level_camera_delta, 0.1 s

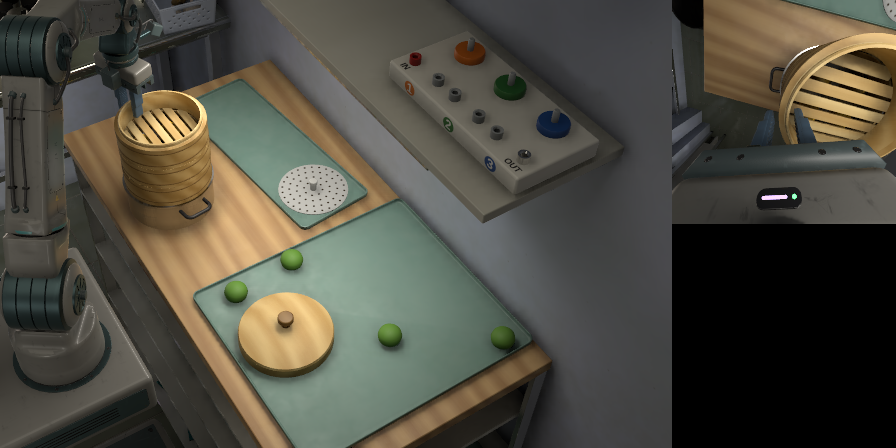R -388 1227 1436, 0 100 1, 82 1 -58, 28. Base. Camera 1442, 1 74 68, 100 -2 0

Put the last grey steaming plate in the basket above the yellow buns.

R504468499
